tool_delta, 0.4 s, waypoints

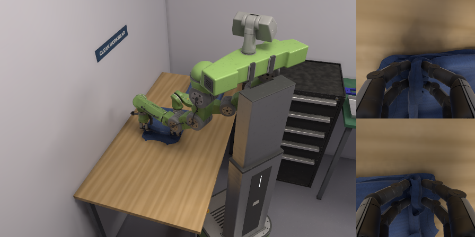R -67 1294 1434, -8 99 -15, -30 -17 -94, 19, tips 18 -17 147, 18 18 147, -18 17 147, -18 -17 147. L -262 1294 1495, 6 98 17, 30 -18 94, 15, tips 19 16 146, 18 -15 147, -18 -15 147, -18 16 146. Base. Camera 1344, -3 63 77, 100 4 0

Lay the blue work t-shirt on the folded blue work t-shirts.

R500502501500500500513t500493500i500506500m500507500r500493500 L500497500500500500517t500508500i500491500m500491500r500507500 B500500500
